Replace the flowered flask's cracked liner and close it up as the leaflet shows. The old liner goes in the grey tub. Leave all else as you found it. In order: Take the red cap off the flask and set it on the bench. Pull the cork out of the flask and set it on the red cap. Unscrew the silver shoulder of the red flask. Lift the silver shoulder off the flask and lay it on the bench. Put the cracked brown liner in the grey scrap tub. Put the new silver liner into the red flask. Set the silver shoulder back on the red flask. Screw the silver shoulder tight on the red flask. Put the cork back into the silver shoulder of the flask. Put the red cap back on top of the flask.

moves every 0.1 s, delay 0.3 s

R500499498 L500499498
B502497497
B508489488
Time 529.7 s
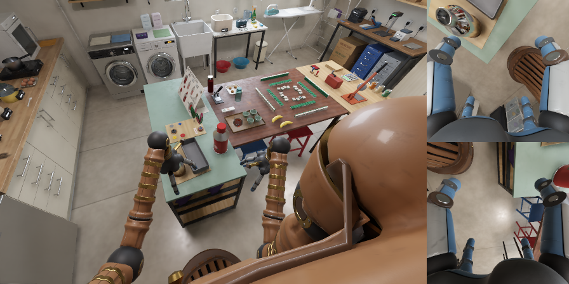C552 R562721368493599511547494588195t500390679i609500679m500609679r391500679e547682262 L446708360503600506597495524195t500610679i610500679m500390679r390500679e428672259 E472552

R500500500 L500500500 B515478476
B522467465
B528458457
B531451450
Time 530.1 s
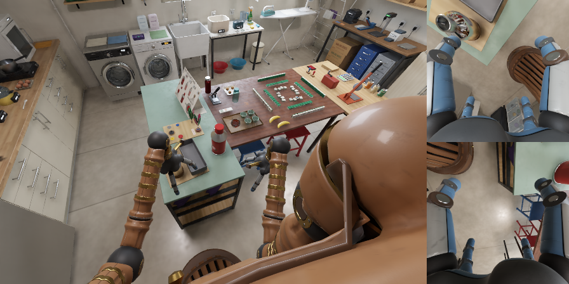C552 R563721369493599511547493588195t500390679i609500679m500609679r391500679e549682264 L447708361504600506597495524195t500610679i610500679m500390679r390500679e429672261 E472552

B533448446
B533448445
B532451448
B528455453
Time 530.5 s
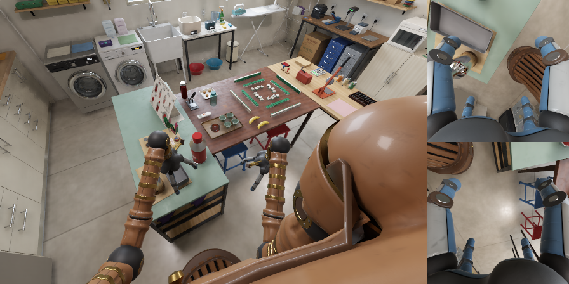C552 R563722368493599510547494588195t500390679i609500679m500609679r391500679e546682260 L447708361504600506597495524195t500610679i610500679m500390679r390500679e427672254 E472552

B524463460
B518472470
B512483481
B505493492
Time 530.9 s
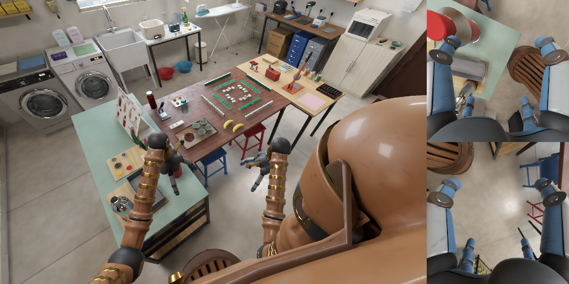C553 R562722366493599510547494588195t500390679i609500679m500609679r391500679e545682259 L446708359503600505597496524195t500610679i610500679m500390679r390500679e426672254 E471552

hold
hold
hold
hold
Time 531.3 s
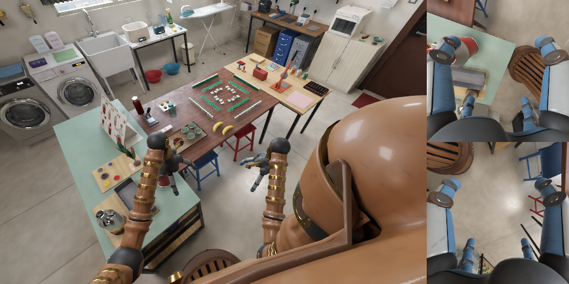C553 R561722366493599510547494588195t500390679i609500679m500609679r391500679e546682259 L445708358503600505597496524195t500610679i610500679m500390679r390500679e427672256 E471552

hold
hold
hold
hold
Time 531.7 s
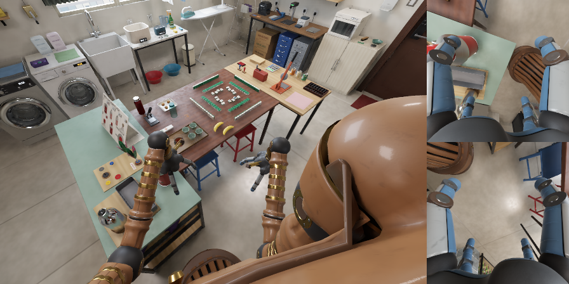C552 R562721368493599511547494588195t500390679i609500679m500609679r391500679e548682263 L447708361503600506597495524195t500610679i610500679m500390679r390500679e429672260 E472552

hold
E503501
E520503
E551508
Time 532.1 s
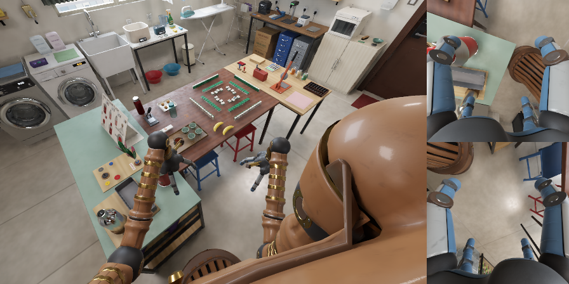C552 R562722367493599510547494588195t500390679i609500679m500609679r391500679e547682262 L446708360503600506597495524195t500610679i610500679m500390679r390500679e428672258 E471552

E585514
R500499499 E612519
E624521
E618520
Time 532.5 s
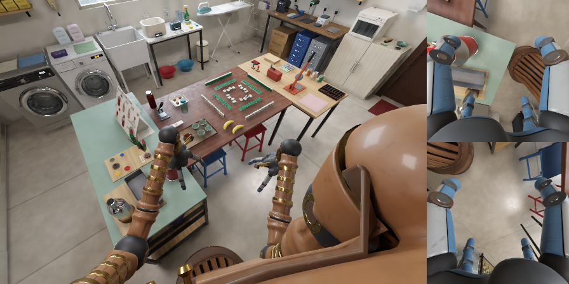C553 R578721359494599511557494582195t500390679i609500679m500609679r391500679e551681256 L462708366504600505599495512195t500610679i610500679m500390679r390500679e432672267 E478553

E595516
E560510
hold
hold
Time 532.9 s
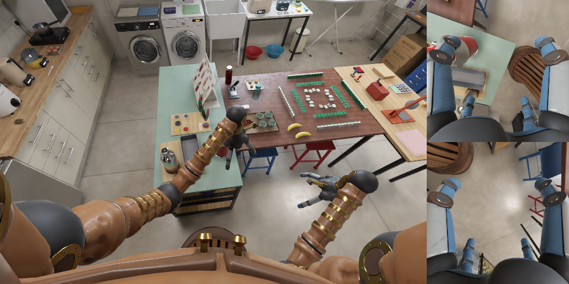C558 R629720305501599513590494543195t500390679i609500679m500609679r391500679e555680228 L532706367506600503592495462195t500610679i610500679m500390679r390500679e457670296 E508558

hold
hold
hold
hold
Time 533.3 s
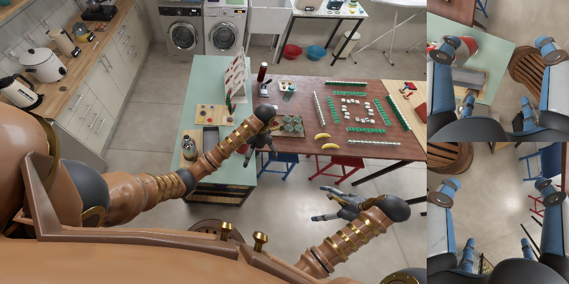C560 R638719284502599512595494530195t500390679i609500679m500609679r391500679e554680220 L551706360506600502586495449195t500610679i610500679m500390679r390500679e467670301 E516559

R492499507503501503500t500502500i498500500m500498500r502500500 L499499505501504499500t500498500i498500500m500502500r502500500
R484500515506503506500t500503501i496500501m500496501r504500501 L499500511503508498500t500492500i492500500m500508500r508500500
R477500522509504509500t500510503i485500504m500485504r515500504 L497500518505512498500t500488500i488500500m500512500r512500500
R473500527511505512500t500501500i498500500m500498500r502500500 L496500523506514498500t500490500i489500500m500511500r511500500
R472500529511505513500t500507502i488500503m500488503r512500503 L496500525506515498500t500492500i489500500m500511500r511500500
R471501530512505513500t500497498i506500497m500506497r494500497 L496500525507516498500t500495500i489500500m500511500r511500500
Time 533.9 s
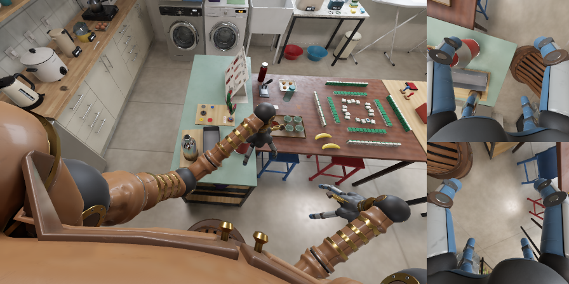C560 R635719288499599517596497527195t500392679i607500679m500607679r393500679e553680220 L552706363508600503582495443193t500606679i606500679m500394679r394500679e466670302 E516559

R470501530513505513500t500502500i497500500m500497500r503500500 L495499525507516498500t500495500i489500500m500511500r511500500
R470501529513505513500t500496498i508500497m500508497r492500497 L494499526507515499500t500494500i489500500m500511500r511500500
R470501529512505513500 L493499525508515499500t500493500i489500500m500511500r511500500
R470501530512506513500 L492499525508515499500t500492500i489500500m500511500r511500500
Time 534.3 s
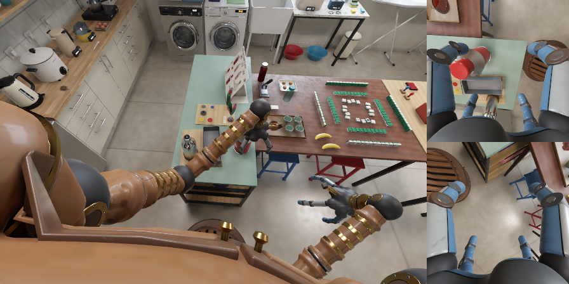C560 R623720301483593532597511520180t500398681i598500682m500598682r402500682e552679219 L551706374512599510567499426165t500594679i591500679m500409679r409500679e465669305 E516559

R471501530513506513500 L492499525508515500500t500491500i488500500m500512500r512500500
R471501530513505512500 L492499525508515501500t500491500i488500500m500512500r512500500
R470502529513505512500 L490499524508515501500t500491500i488500500m500512500r512500500
R469502529513506513500 L490498523508514501500t500491500i488500500m500512500r512500500
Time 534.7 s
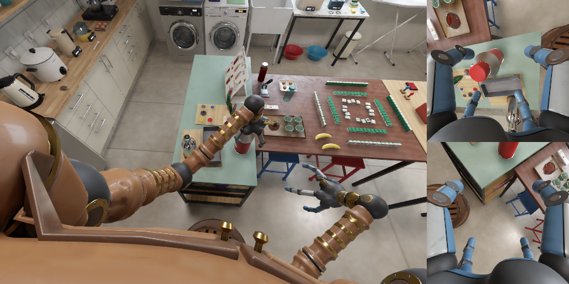C560 R610720314469581549595527515191t500395679i605500679m500605679r395500679e549679218 L549706386516597517547508412143t500585679i577500679m500423679r423500679e462668308 E516559

R470501530513506513500 L491498519507511501500t500491500i489500500m500511500r511500500
R470501530513506513500 L493498513505508501500t500489500i495500500m500505500r505500500
R470502529513506513500 L496499507503505501500t500488500i496500500m500504500r504500500
R470502529512506512500 Lt500488500
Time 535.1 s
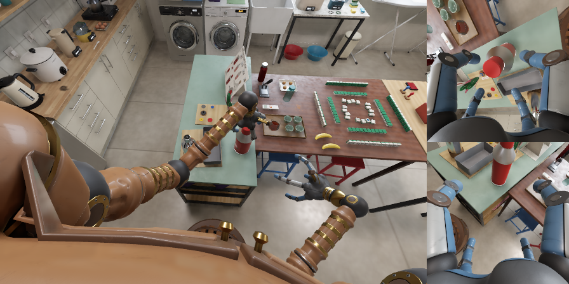C560 R598721328460564565590542514192t500394679i606500679m500606679r394500679e546679215 L545706397519595524526519405116t500573679i563500679m500437679r437500679e459668310 E516559

R470502530512506512500 Lt500496499i490500498m500510498r510500498
R470502529513506512500 Lt500498500i499500500m500501500r501500500
R471503528512506512500 Lt500498500m500499500
R473502526511505511500
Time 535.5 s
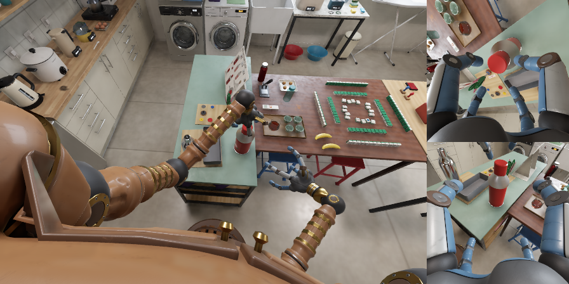C560 R585721342455544578581556515192t500394679i606500679m500606679r394500679e543678214 L544706401519594527517524404095t500559679i556500679m500444679r444500679e459667311 E516559

R479501520509504509500
R486501513506503506500
R492501506503502503500
hold
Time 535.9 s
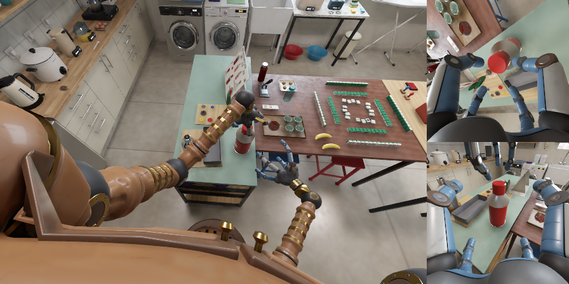C560 R573721356456521587571567520192t500394679i606500679m500606679r394500679e542678215 L544706401519594527518524405090t500555679i554500679m500446679r446500679e459667311 E516559

R499499499
hold
hold
hold
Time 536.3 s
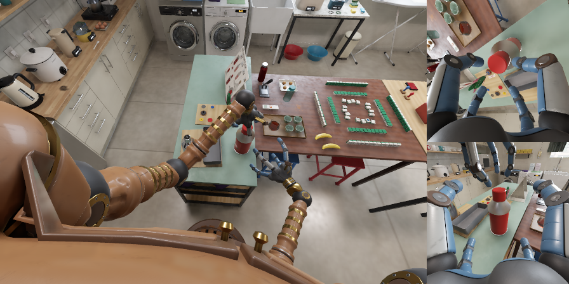C560 R569722359457514589568570521192t500394679i606500679m500606679r394500679e542678215 L544706401520594527518524405090t500555679i555500679m500446679r445500679e459667311 E516559

R499499499
R499498499 L500498498
hold
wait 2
R499500499 L499499499
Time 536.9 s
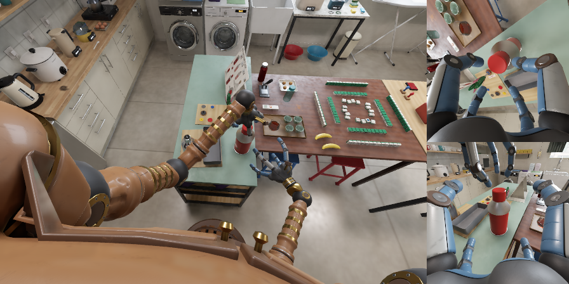C560 R569721359457514589568570521192t500394679i606500679m500606679r394500679e542678215 L544706401520594527518524405090t500555679i555500679m500446679r445500679e459667311 E516559

R499502499
R499504499e499505503 Le498503505
R499506499e499509503 Le498507506
R500509499e500512501 Le500509505
R500511499e502513501 L499498499e501509505
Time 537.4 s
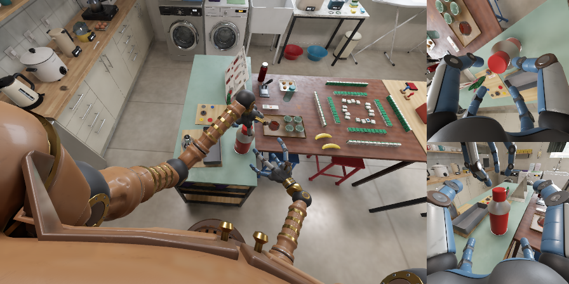C560 R569722359457514589568570521192t500394679i606500679m500606679r394500679e542678215 L544705401520594527518524405090t500555679i555500679m500446679r445500679e459667311 E516559

R500513499e501515501 Le502511506
R499515499e501516501 Le502512507
R499517499e501518501 Le502513508
R499518499e501520501 Le502514509
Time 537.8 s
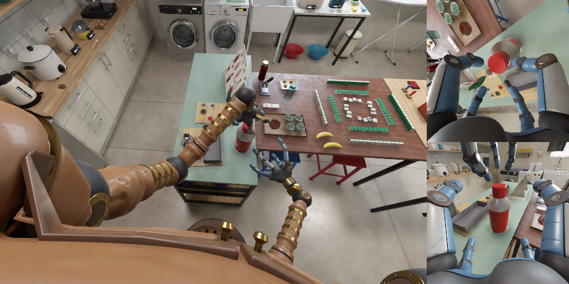C560 R569721359457514589568570521192t500394679i606500679m500606679r394500679e541677216 L544700401520594527518524405090t500555679i555500679m500446679r445500679e458666313 E516559

R500519499e501521501 Le502515509
R500520499e502521501 Le503515509
R499521499e502521501 Le503514510
R499521499e501521502 Le503514510
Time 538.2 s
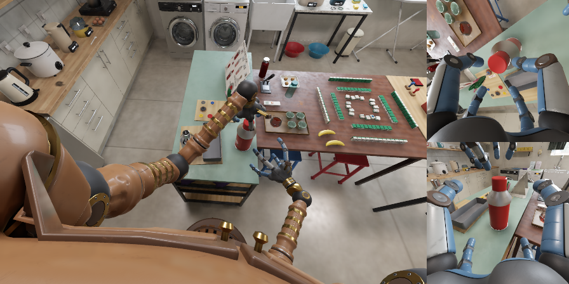C560 R569721359457514589568570521192t500394679i606500679m500606679r394500679e541677216 L544692401520594527518524405090t500555679i555500679m500446679r445500679e459664315 E516559

R500520499e501521502 L499499500e503514510
R500520499e502521501 Le503514510
R499519499e502521501 Le503513511
R499518499e501521501 Le504513510
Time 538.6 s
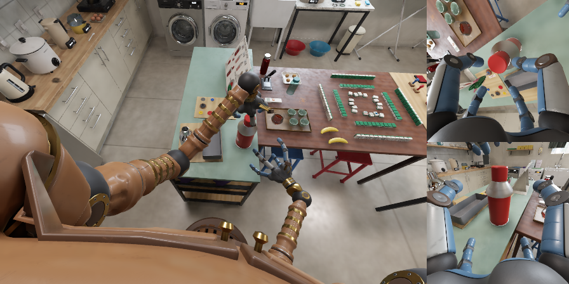C560 R569722359457514589568570521192t500394679i606500679m500606679r394500679e541677216 L544683401520594527518524405090t500555679i555500679m500446679r445500679e460662319 E516559

R499517499e501521501 Le504513510
R499516499e501519501 L500499499e503512509
R500514499e501516501 Le503509507
R500512499e502513502 L499500499e502508506
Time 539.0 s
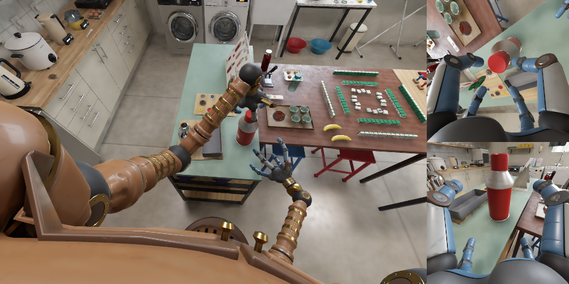C560 R569722359457514589568570521192t500394679i606500679m500606679r394500679e541677216 L544674401520594527518524405090t500555679i555500679m500446679r445500679e461659322 E516559

R499510499e502510502 Le501506505
R499507499e502508502 Le501504504
R499505499e502506501
Re502504502
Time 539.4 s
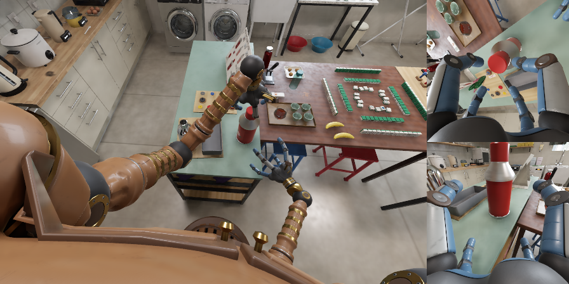C560 R569721359457514589568570521192t500394679i606500679m500606679r394500679e541677216 L544667401520594527518524405090t500555679i555500679m500446679r445500679e463657325 E516559

hold
hold
R499500501 L500501499
R495501511 L501504501
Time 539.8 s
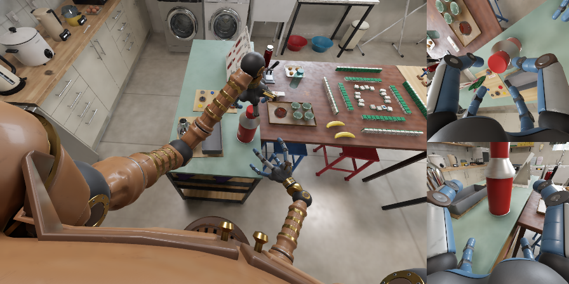C560 R569721359457514589568570521192t500394679i606500679m500606679r394500679e541678216 L544665401520594527518524405090t500555679i555500679m500446679r445500679e463657327 E516559

R490503523 L502506503
R486504532 L502507504
R483505536 L502506503
R482505538 L501503501
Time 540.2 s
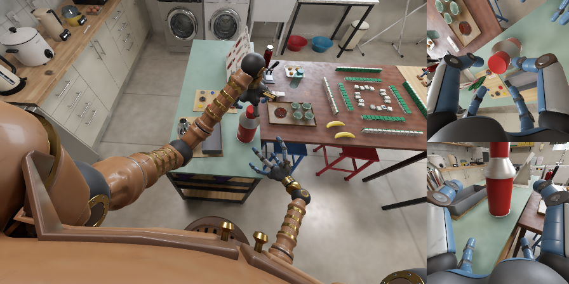C560 R568722363457514589568570522192t500394679i606500679m500606679r394500679e542678217 L545667401519594527518524405090t500555679i555500679m500446679r445500679e463657327 E516559

R483504538
R484504535
R485504531
R486503528
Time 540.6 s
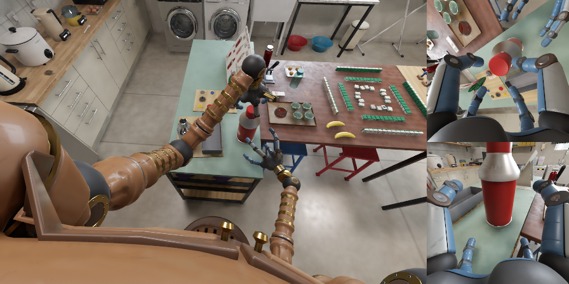C560 R561724379457514589568570522192t500394679i606500679m500606679r394500679e550680224 L545669403519594527518524404090t500555679i555500679m500446679r445500679e463657326 E516559

R486503527
R486503526
R487503525
R488503522
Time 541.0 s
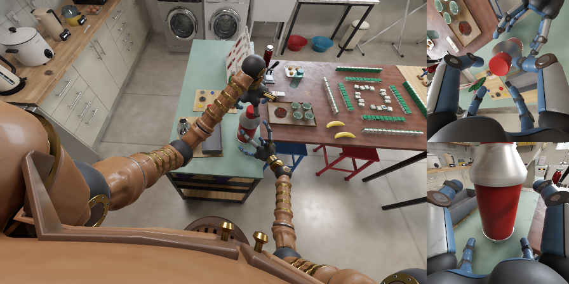C560 R554726393457514589568570522192t500394679i606500679m500606679r394500679e558680234 L545669402520594527518524405090t500555679i555500679m500446679r445500679e463657326 E516559

R490503517t500504500i497500500m500497500r503500500
R494501509t500509500i491500500m500491500r509500500
Rt500512500i488500500m500488500r512500500
Rt500509500i488500500m500488500r512500500
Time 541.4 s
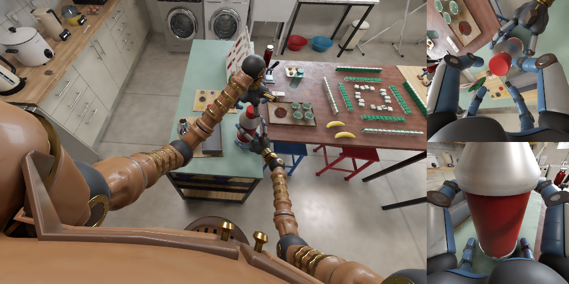C560 R549727404457514589568570522191t500395679i606500679m500606679r394500679e564679244 L545669402519594527518524405090t500555679i555500679m500446679r445500679e463657326 E516559

Rt500506500i488500500m500488500r512500500
R499499499t500504500i488500500m500488500r512500500
Rt500505500i488500500m500488500r512500500
Rt500507500i501500500m499501500r499500500
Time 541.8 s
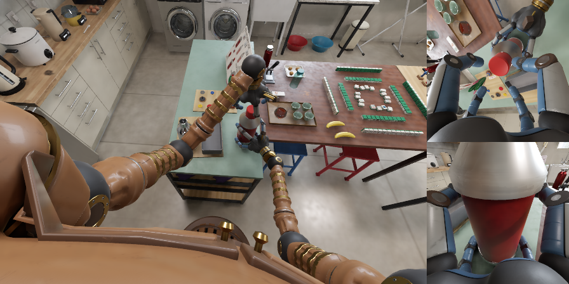C560 R549728405457514589568570521164t500408679i592500679m500592679r408500679e565678246 L545669402520594527518524405090t500555679i555500679m500446679r445500679e463657326 E516559

Rt500508499i502499500
Rt500500501i492499501m499491501r508501501
Rt500505501i478499500m499477500r521501500
Rt500514501i467499498m499466499r531501499
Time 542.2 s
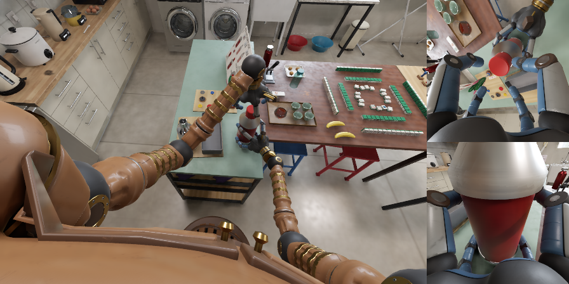C560 R548728405457514589568570521154t500414679i585501679m501588678r413499679e565678246 L545669402520594527518524405090t500555679i555500679m500446679r445500679e463657326 E516559

Rt500518500i469499497m498467498r531503498
Rt500518500i473495497m495471498r528506498
Ri474493498m492473498r527508498
Ri474491498r526509498
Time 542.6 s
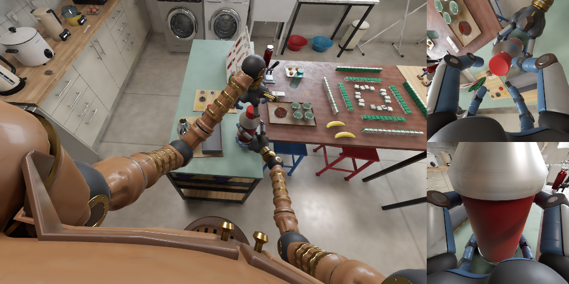C560 R548728405457514589568570521146t500415679i578504679m505581679r419495679e565678246 L545669402520594527518524405090t500555679i555500679m500446679r445500679e463657326 E516559

Ri474490498m491472498r526510498
L500502500t500497500i497500500m500503500r503500500
Rt500515500i474488497m490472498r526511498 L502511502t500497499i496500499m500504499r504500499
L504522505500500499500t500490497i486500496m500514496r514500496
Ri474486498m488472498r526513498 L504527505t500499500i499500500m500501500r501500500
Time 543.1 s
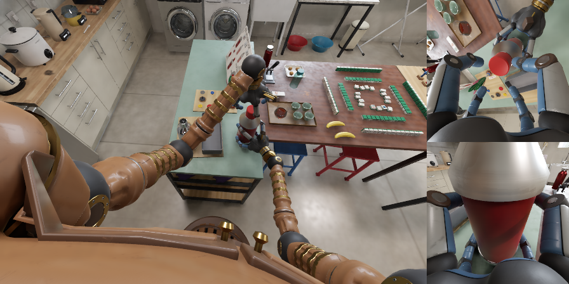C560 R548728405457515589569570521145t500416679i578505679m506581679r420495679e566678246 L545669402520594527518524405090t500555679i555500679m500446679r445500679e463657326 E516559

L503527504t500494499i491500498m500509498r509500498
Ri474485497m487473498r526514498 L502523502t500502502i504500502m500495502r496500502
L500519500t500500501i500500501m500499501r500500501
Ri474483497m486473498r526515498 L499510498t500496501i503500502m500503502r503500502
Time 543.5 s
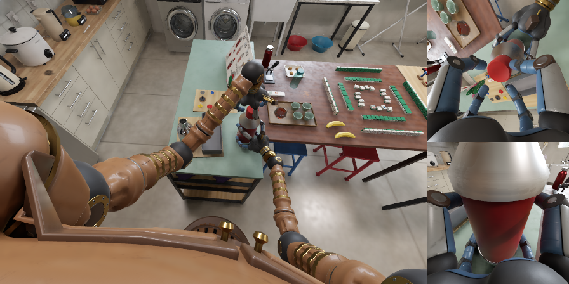C560 R548728405457515589569570521145t500416679i578505679m505580679r420495679e565678246 L547676404520594527518523404074t500548677i546500677m500454677r454500677e463658324 E516559

L499502499t500489500m500510501r510500501
Rt501516501i474482497m485473498r526516498 Lt500498500i498500500m500501500r501500500
Lt500495498i488500497m500506497r507500497
Rt501516501i474481497m484473498r526518498 Lt500489494i478500492m500515493r515500492
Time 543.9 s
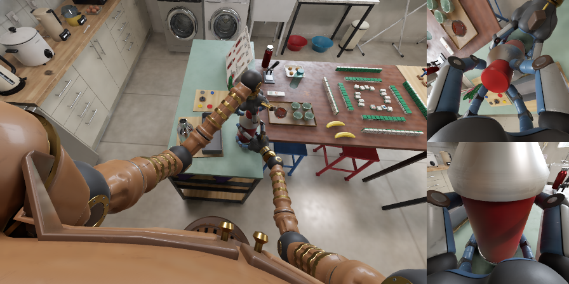C560 R548728405457515589568570521145t500416679i578504679m505580679r420496679e565678246 L547686405520594527518523404074t500547679i547500679m500453678r454500679e462660321 E516559

Lt500480492i471500488m500525489r526500488
Rt501516501m483473498r526519498 Lt500481492i472501488
hold
Rt501516500m482473497r526519497
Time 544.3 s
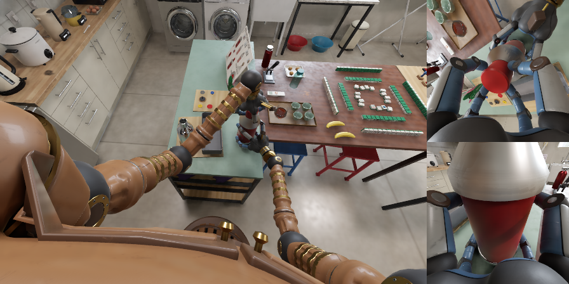C560 R548728405457515589568570521145t500415679i578504679m505580679r420496679e565678246 L548686405520594527518523404060t500543678i542500678m500463676r463500676e462660321 E516559

hold
Rt501516501m481473497r527519497 L499496499
L499488499
L499478500
L499474499
L499474499
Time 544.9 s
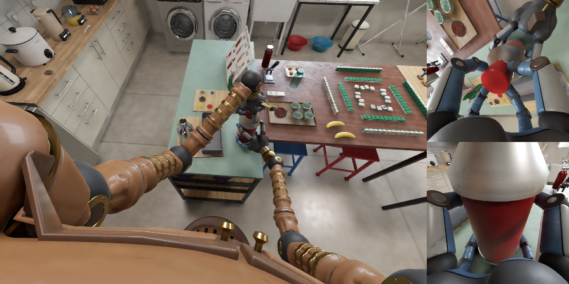C560 R548728405457515589568570521145t500415679i578504679m505580679r419496679e565678246 L548685405520594527518523404058t500542678i541499677m500464676r464500676e462660321 E516559

Rt501516501i475481497m480473497 L499469498e502489515
Rt501516501 L497462495
Rt501516501 L494455489500501500500i475502489m502519491r521501491
Rt501516501 L492454483
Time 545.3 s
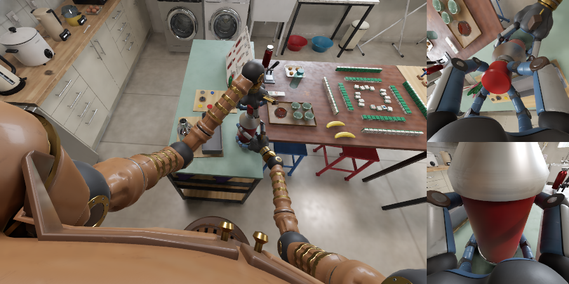C560 R548728405457515589568570521145t500415679i578504679m505580679r420496679e566678246 L547674405520594527518524405057t500541678i540500677m499464676r464500676e464658325 E516559

Rt501516500 L491465481e496491512
Rt501516500 L492478481e480488520
R499499499501500500500t501516500 L491486483e468484526
Rt501516501i474481497 L490488483499501500500e467482526
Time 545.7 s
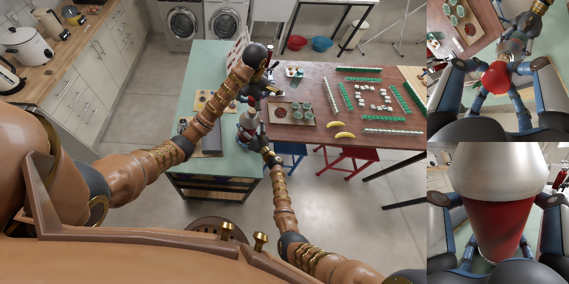C560 R548728405457515589568570521145t500415679i578504679m505581679r419496679e565678246 L545656400521594528517524405057t500541678i540500677m500464676r464500676e465654330 E516559

Rt501516501 L488488478e466481523
Rt501516501 L484489466499501500500e460481521
Rt502516500 L478493455i474503488r521502490e456483517
Rt502516500 L475501450498502500500e458491508
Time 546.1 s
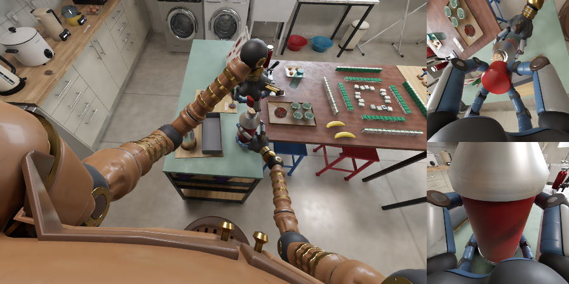C560 R548728405457515589568570521145t500416679i578504679m505580679r419496679e566678246 L541649392521594528517525405057t500541678i540500677m500464676r464500676e454648338 E516559

Rt502516501 L476510451e462497500
Rt502516501 L479522455e462497497
Rt502516501 L483533461498501501500e459493498
Rt502516501 L486542469498502501500e458488499
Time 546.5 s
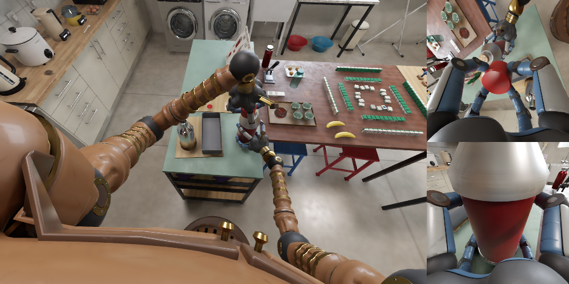C560 R549728405457515589569570521145t500416679i578504679m505581679r419496679e566678246 L534647376521593529516526405057t500541678i540500677m500465675r464500676e435643344 E516559

Rt502516501 L489548477e460484502
Rt502516500 L492552483498501500500e468492496
Rt502516500 L495554488498501500500e478506486
Rt502516501 L497554493e484514480
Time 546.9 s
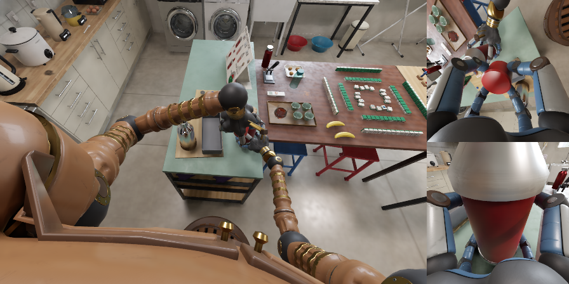C560 R549728406457515589568570521145t500415679i578504679m505581679r419496679e566678247 L526664359521594528514526404057t500541678i540500677m500465675r464500676e418641343 E516559

Rt502516501 L499554496499501500500e488515481
Rt502516501 L500554497e492518478
Rt502516501 L500554498500501500500e494521475
Rt502516501 L500554498500502500500i475504488r521503490e496517479
